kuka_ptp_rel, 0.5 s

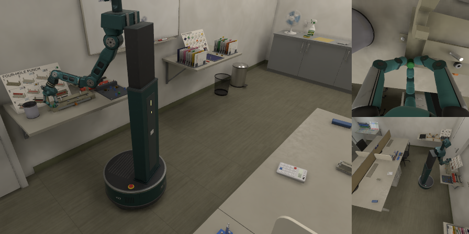R joints -16 26 77 23 -70 144, 556 174 48, 0 0 -100, -64 -77 0, 20, tips 0 -18 152, 16 9 152, -16 9 152. Torso joints 675. Base. Camera -907 1329 950, 32 -79 -52, -92 -39 2

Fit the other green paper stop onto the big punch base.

PTP_REL {A1 2.03, A2 -2.78, A3 10.48, A4 -0.80, A5 -7.13, A6 3.05}
GRIP(22.8)
SET_thumb({thumb_x 0.0, thumb_y -1.6, thumb_z 0.0})
SET_middle({middle_x -0.9, middle_y 1.1, middle_z 0.0})
